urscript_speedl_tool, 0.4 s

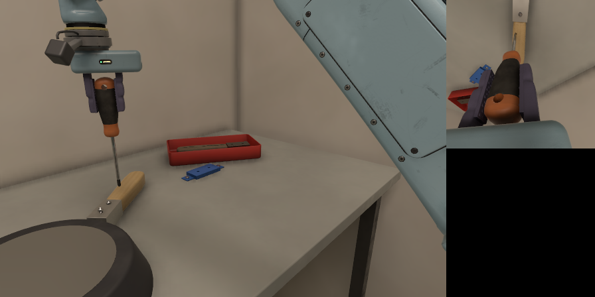R -212 83 501, 0 100 0, -98 0 -21, 31. Camera 293, 0 31 95, 100 1 0

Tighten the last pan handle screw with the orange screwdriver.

speedl(in_tool([0.009, -0.002, -0.003, 0.01, -0.01, -1.85]), a=5)
rq_move(255)
